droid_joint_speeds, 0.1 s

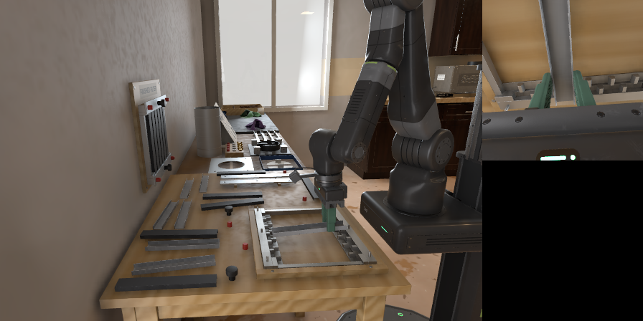R joints -28 34 121 3 29 26, 343 85 54, -6 -1 -100, 1 -100 1, 29. Torso joints 459. Base. Camera 591 824 464, -2 -96 -29, -100 3 -3

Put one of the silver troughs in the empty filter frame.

[-0.16, -0.01, -0.02, 0.02, 0.03, 0.15, 1.00, 0.000, 0.000, 0.000, 0.00]
